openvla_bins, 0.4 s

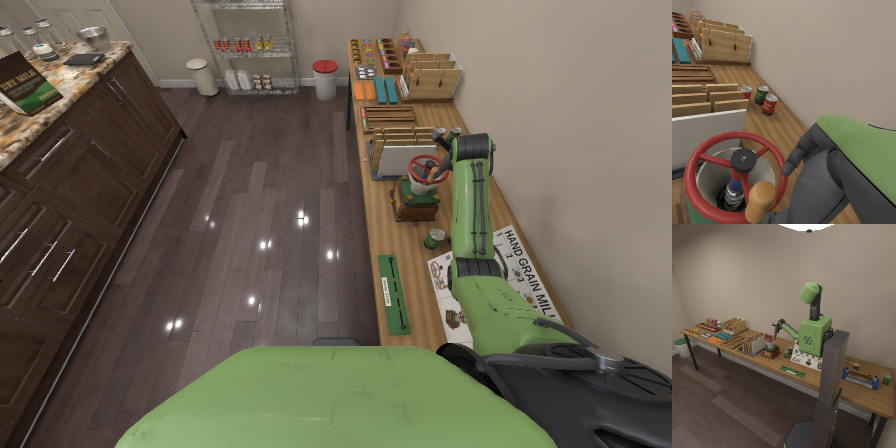R 342 -171 722, -15 34 93, 76 -57 32, 26, tips 15 18 124, 15 75 125, 6 43 74, -10 40 66. Base. Head 0 58. Camera 803, 0 -53 -85

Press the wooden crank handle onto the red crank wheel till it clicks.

119 127 130 128 124 122 70 128 128 128 128 128 128 128 128 128 128 128 128 128 128 128 128 128
